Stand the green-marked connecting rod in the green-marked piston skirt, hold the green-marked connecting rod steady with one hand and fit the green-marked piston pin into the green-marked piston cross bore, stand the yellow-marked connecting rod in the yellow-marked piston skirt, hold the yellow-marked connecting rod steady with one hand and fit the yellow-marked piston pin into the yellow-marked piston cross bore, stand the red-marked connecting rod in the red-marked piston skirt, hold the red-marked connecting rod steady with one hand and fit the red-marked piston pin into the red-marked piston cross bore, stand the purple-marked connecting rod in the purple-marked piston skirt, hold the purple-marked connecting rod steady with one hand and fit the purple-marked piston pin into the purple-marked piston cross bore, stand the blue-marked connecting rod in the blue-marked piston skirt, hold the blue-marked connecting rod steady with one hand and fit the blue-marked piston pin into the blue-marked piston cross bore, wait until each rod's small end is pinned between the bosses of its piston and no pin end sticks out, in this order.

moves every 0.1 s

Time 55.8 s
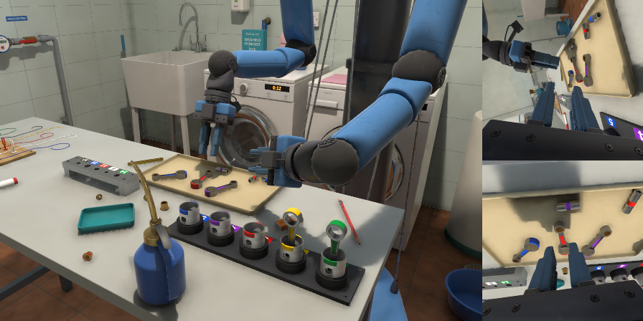C523 R479595481483591462592500461022e546541560 L507582443447533578492590457026e591538452

R499505498
R497512495
R495519492
R495524490
R495523490
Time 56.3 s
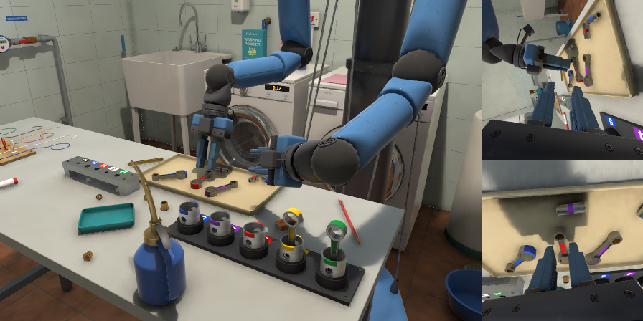C523 R477604477483591462592500461022e542542557 L507582443447533578492590456026e591538452

R496517492
R498510496
R500505498500500500478
hold
hold
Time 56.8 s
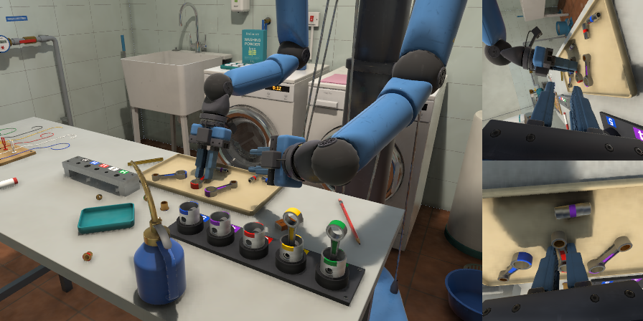C523 R476609476483591462592500461011e540542555 L507582443447533578491590456026e591538452

R500500501
hold
hold
R500500500
R500496500 L499500502
R502491499499499501500 L498501504
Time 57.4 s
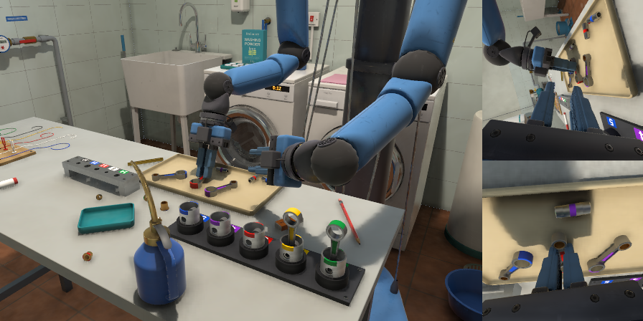C523 R476607476483591462592500461010e540542555 L507582443447533578491590456026e591538452

R509484495496497502500 L497501505
R517479490491494503500 L497502505
R527477483485489505500 L497502505
R537477479481485507500 L497502506
R539478478480485507500 L497501506
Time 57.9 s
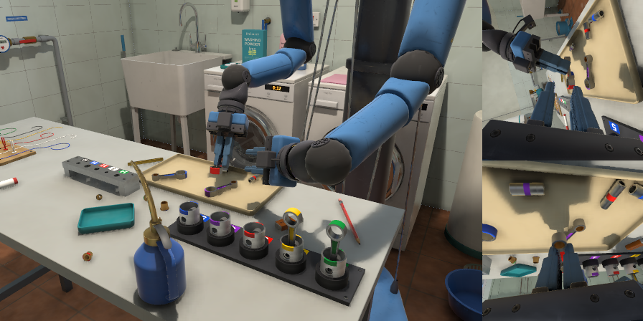C523 R490596468485577439598502478010e546539565 L505584446447533578491590457026e590538453

R536481479481486507500 L497502505
R528487485486489505500 L497502504
R518492491491493503500 L497501503
R509495495495496501500 L498501502
hold
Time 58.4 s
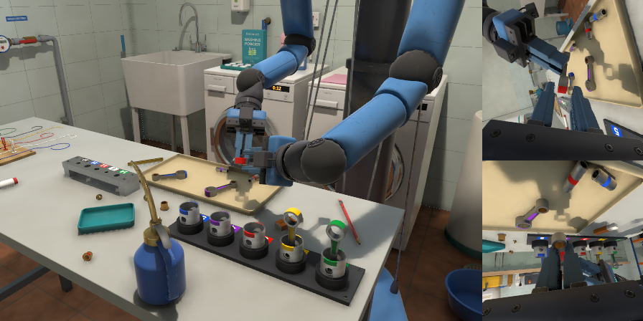C523 R501591462490563423600505492010e547537574 L504584448447533578492590457026e590539454

R500500500499500500500
R500500500
hold
hold
L498501503
L496502507501500500500
